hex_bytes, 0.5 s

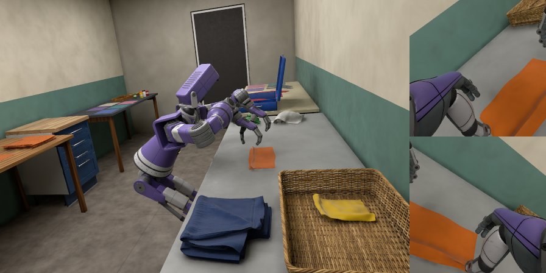R 183 476 1433, 0 100 1, 95 0 -33, 60, tips 15 10 124, 21 84 125, 4 84 125, -13 85 122. L 270 476 1647, -1 100 -2, -91 0 42, 60, tips 15 -9 124, 21 -84 125, 4 -84 125, -12 -85 121. Base. Camera 608, -3 28 96, 99 12 0

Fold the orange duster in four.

7FD7F77FF8008008006078008008008008008008008008008008008008008008008008008005F88008008008008008008008008008008008009F88A47FF
